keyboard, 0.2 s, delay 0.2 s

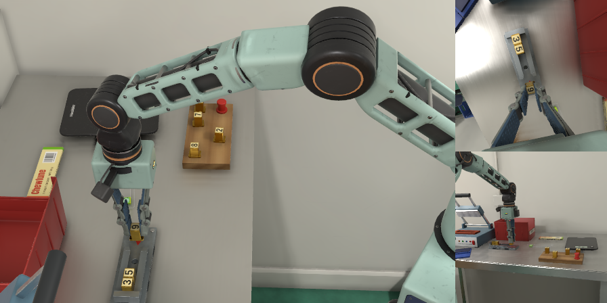R -175 872 738, 1 100 0, -100 1 4, 17. Camera 1829, -1 68 73, 100 1 0

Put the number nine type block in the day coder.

> d1 f13 e1 x8
